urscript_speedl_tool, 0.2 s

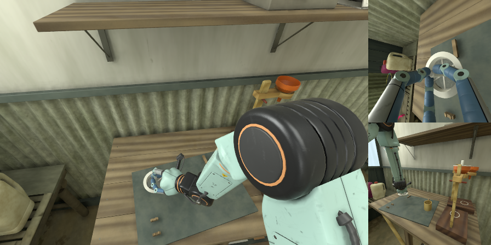R -116 619 343, -71 55 45, 46 83 -31, 7, tips 0 -7 145, 14 7 146, -10 5 146. Base. Head 16 43. Camera 738, 0 68 73, 100 0 0

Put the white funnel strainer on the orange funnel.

speedl(in_tool([0.172, -0.135, -0.130, 0.12, 0.12, 0.03]), a=5)
rq_move(255)
set_thumb([0.000, 0.000, 0.000])
set_index([0.000, 0.000, 0.000])
set_middle([0.000, 0.000, 0.000])
set_base([0.000, 0.000, 0.00])
set_head([0.00, 0.00])
